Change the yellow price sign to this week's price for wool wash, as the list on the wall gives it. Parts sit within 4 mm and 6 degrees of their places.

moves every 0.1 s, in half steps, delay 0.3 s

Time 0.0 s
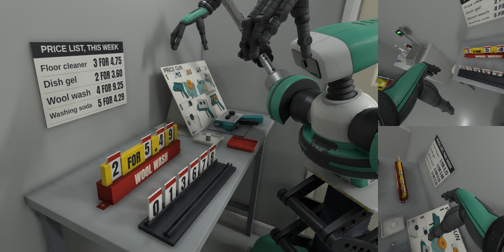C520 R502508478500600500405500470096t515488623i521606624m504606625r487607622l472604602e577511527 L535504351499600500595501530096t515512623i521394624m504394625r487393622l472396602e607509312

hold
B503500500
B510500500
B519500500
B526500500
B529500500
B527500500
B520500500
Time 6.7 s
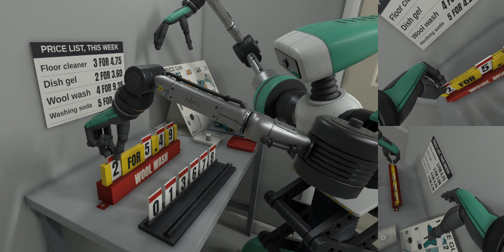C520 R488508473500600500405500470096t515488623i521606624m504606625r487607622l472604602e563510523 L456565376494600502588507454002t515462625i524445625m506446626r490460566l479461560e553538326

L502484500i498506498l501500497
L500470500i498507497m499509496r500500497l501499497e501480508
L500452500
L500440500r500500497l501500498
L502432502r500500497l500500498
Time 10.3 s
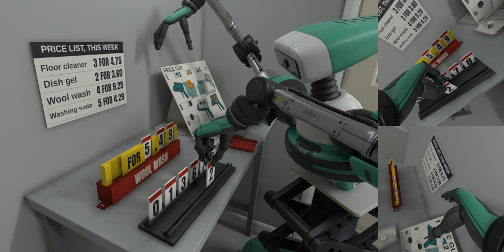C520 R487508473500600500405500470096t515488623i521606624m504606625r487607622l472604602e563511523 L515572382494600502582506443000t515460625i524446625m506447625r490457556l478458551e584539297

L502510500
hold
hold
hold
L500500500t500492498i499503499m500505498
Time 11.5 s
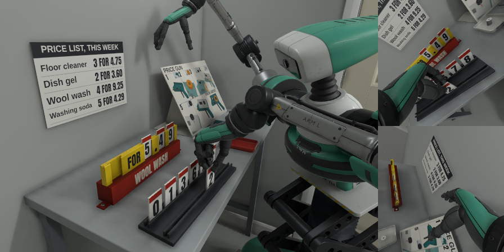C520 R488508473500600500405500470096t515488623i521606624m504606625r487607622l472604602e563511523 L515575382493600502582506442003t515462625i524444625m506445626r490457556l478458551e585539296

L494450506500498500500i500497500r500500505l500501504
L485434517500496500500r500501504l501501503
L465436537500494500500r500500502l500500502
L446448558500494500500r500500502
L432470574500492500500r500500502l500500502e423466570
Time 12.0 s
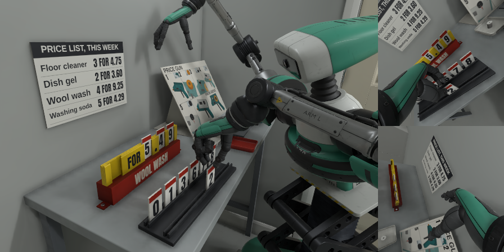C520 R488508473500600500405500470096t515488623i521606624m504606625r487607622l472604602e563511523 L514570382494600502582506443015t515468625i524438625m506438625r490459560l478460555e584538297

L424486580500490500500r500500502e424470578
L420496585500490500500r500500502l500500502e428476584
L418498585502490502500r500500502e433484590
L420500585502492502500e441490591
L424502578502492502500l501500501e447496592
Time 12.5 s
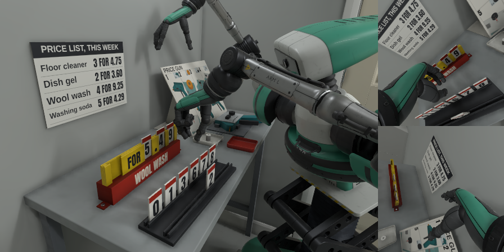C520 R487508473500600500405500470096t515488623i521606624m504606625r487607622l472604602e563510523 L501559396495600501585505448015t515468625i524438625m506438625r490459564l478460557e568529311

L439502565e462498577
L455506546
L476508524l500501501
L491508507
hold
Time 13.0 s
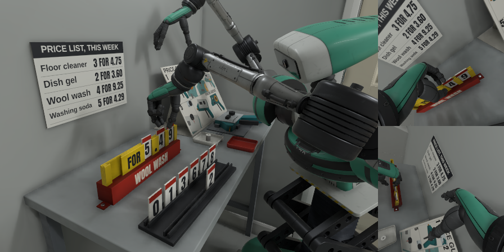C520 R487508473500600500405500470096t515488623i521606624m504606625r487607622l472604602e563511523 L482559416495600502589505454015t515468625i524438625m506438625r490459565l479460559e553527334

hold
hold
L502510500
L504520498500500502500t500497500i500502500m500503500
L504524498t500494500i500504500m500505500
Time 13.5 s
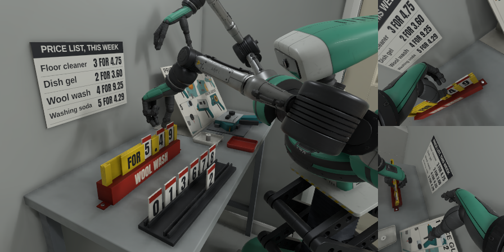C520 R487508473500600500405500470096t515488623i521606624m504606625r487607622l472604602e563511523 L478561419494600502589506454015t515468625i524438625m506438625r490459566l478461560e551528338

L502518498i500504500m500505500
L500510500t500495500i500505500m500505500
Lt500495500i500505500m500505500
Lt500495500i500505500m500506500
Lt500500499i500505500m500501500
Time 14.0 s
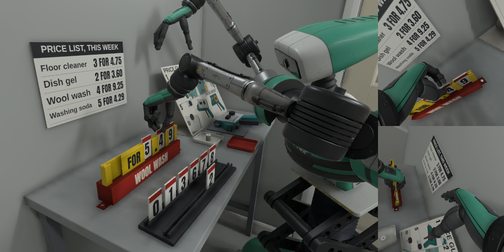C520 R487508473500600500405500470096t515488623i521606624m504606625r487607622l472604602e563511523 L479565419493600502588507454007t515464625i524441625m506442626r490459566l478461560e551529336

Lt500495498i499501499m500502498
Lt501489496i499503498m499504497r500500499l501499498
Lt501483494i498504497m499507496r500500497
Lt501483495i499506498l501500497
Lr500500497l501500497
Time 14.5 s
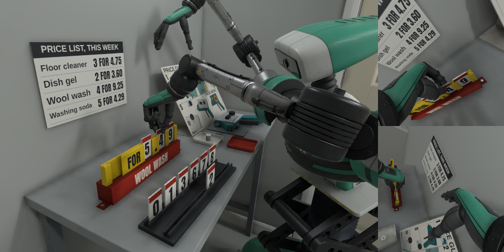C520 R488508473500600500405500470096t515488623i521606624m504606625r487607622l472604602e563511523 L479565419493600502588507454002t515463625i524447626m507446626r490459566l478461560e551529336

L500490500t502485495m500508497r500500497
L500480500l500500498
L500460500i498507497m499508496r500500497l500500498
L502446502
L502434502r500500497l500499498e507470515
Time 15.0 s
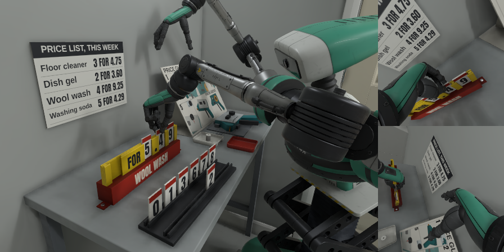C520 R488508473500600500405500470096t515488623i521606624m504606625r487607622l472604602e563511523 L479565419493600502588507454000t515460625i524446625m506445626r490459562l479461556e551529336

L500434498
L495440486
L486454473r499499498l500499498
L472472446
L460488423
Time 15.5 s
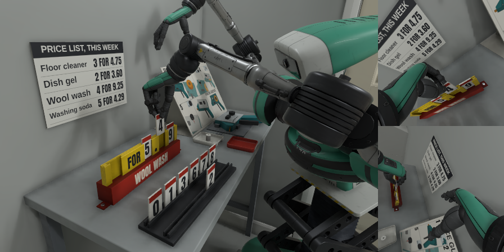C520 R487508473500600500405500470096t515488623i521606624m504606625r487607622l472604602e563511523 L479551419493600502589507454000t515460625i524446625m506446625r491459558l479460553e553524339

L450498404t501485494r500498499l500499499
L446498398
L446498398e500514480
L448500402e501510486
L453502407e499510492
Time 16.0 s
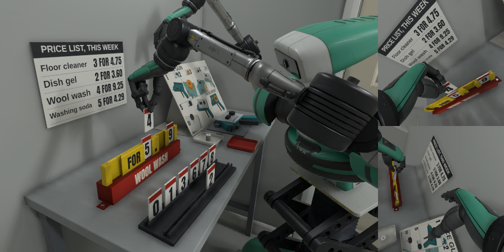C520 R487508473500600500405500470096t515488623i521606624m504606625r487607622l472604602e563511523 L471545404493600502589507454000t515460625i524446625m506446625r490458556l478459551e553525335

L457510419e494514498
L472520446e499516492
L486530471
L495524488
hold
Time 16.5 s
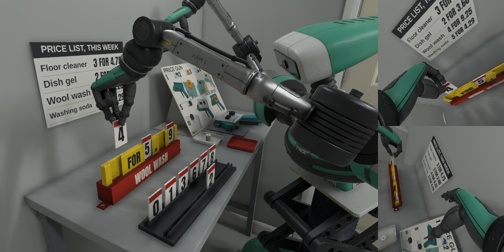C520 R487508473500600500405500470096t515488623i521606624m504606625r487607622l472604602e563511522 L458546380494600502589507454000t515460624i524446625m506446625r490457556l478458551e553529332

hold
hold
L502500500502502500500
L502504498502506500500
L502508496502508502500
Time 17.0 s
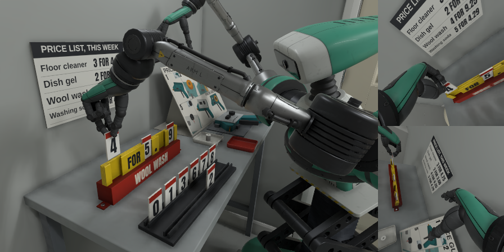C520 R487508473500600500405500470096t515488623i521606624m504606625r487607622l472604602e563511522 L456550376493600502589507454000t515460624i524446625m506446625r490457556l478458551e553531331

L500510498
L500510500
L500510502
L502508502
hold
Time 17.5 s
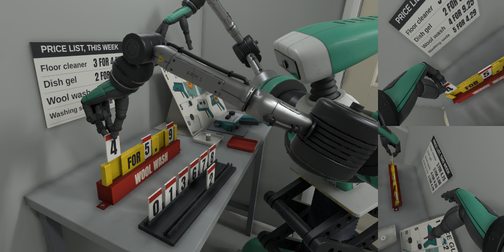C520 R487508473500600500405500470096t515488623i521606624m504606625r487607622l472604602e563511522 L456552375493600503587508451000t515460624i524446625m506446625r490457556l478458551e553533329

hold
hold
L500518500500500498500
L500536500
L500548498
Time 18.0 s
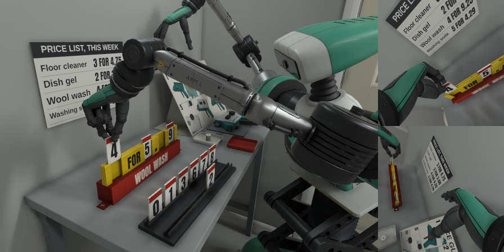C520 R487508473500600500405500470096t515488623i521606624m504606625r487607622l472604602e563511522 L456553376493600503587508451000t515460624i524446625m506446625r490457556l478458551e553534329

L500544498
L500534500
L502524500t500489496i499505498m500505498
L502512500t500496499i500502499m500502499
L500506500t500501500i500499500m500499500
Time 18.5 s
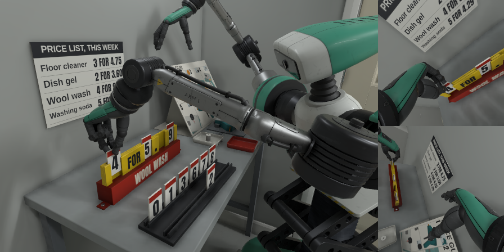C520 R487508473500600500405500470096t515488623i521606624m504606625r487607622l472604602e563511522 L456563376494600503587507451000t515460624i524446625m506446625r490457556l478458551e553538327

Lt500501500i500499500m500499500
Lt500502500i500498500m500498500
Lt500502500i500497500m500498500
Lt500506500i500494500m500494500r500501501l500501501
Lr500501502
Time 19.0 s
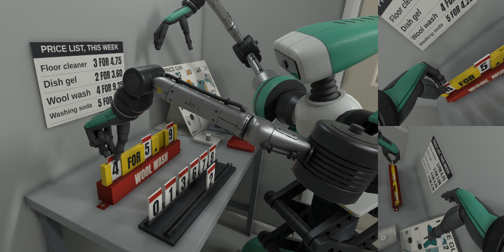C520 R487508473500600500405500470096t515488623i521606624m504606625r487607622l472604602e563511522 L456565376493600503587507451003t515462625i524444625m506445626r490457556l478458551e553540326

Li500497500r500502506l501502505
L502496500r500501504l501501504
L502486500r500501503l501501506e502488502
L502474502r500502503e502478506
L507466515500498500500r500502503l500501504e501478510
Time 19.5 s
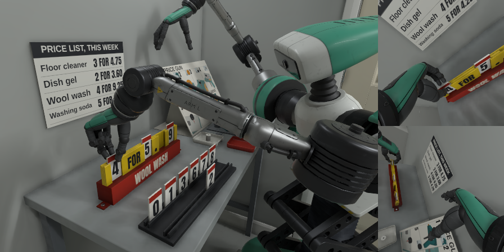C520 R487508473500600500405500470096t515488623i521606624m504606625r487607622l472604602e563511522 L456565376493600503587507451014t515468625i524438625m506439626r490459559l478460554e553540326

L519470535r500501503l500500502
L533480562498498500500r500500502l500500501
L543492585498496500500
L550498598498496500500r500499501
L550500596498496498500r500499501e498478520
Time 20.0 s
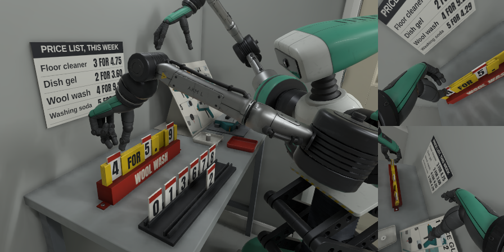C520 R488508473500600500405500470096t515488623i521606624m504606625r487607622l472604602e563510523 L459559380494600503587507452015t515468625i524438625m506438626r490461564l478461559e553536327

L540502575r500499501e499478518
L526508552500498500500e497488514
L512508525
L505508508
hold
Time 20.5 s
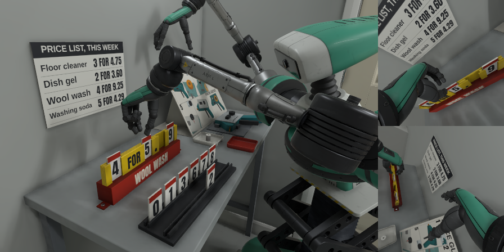C520 R488508473500600500405500470096t515488623i521606624m504606625r487607622l472604602e563511523 L469559402494600501589506454015t515468625i524438625m506438626r490460566l478461559e553531331

hold
hold
L502510500
L502522500502502500500t500496499i500502500m500504499
L502524498t500494499i500505500m500506499
L500518498t500494500
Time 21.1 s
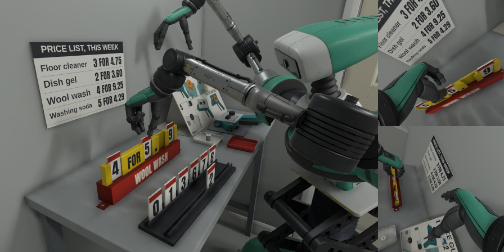C520 R487508473500600500405500470096t515488623i521606624m504606625r487607622l472604602e563511523 L470560404494600502589507454015t515468625i524438625m506438626r490460566l478461559e553531331

Li500505500m500504500
L502504502t500497500i500505500m500504500
Lt500495500i500505500m500504500
Lt500499500i500505500m500499500
Lt501494498i499502499m500501499
